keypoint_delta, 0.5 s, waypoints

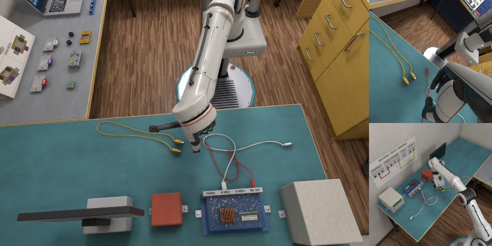R 12 717 272, 12 93 -34, -1 35 94, 13, tips 24 42 155, 24 90 157, 9 62 105, -14 57 94, -30 55 84. Base. Camera 841, -4 90 44, 100 4 0

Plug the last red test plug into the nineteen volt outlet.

R526511520440520556450505546t501505498i502495498m500500496r500501497l500501497
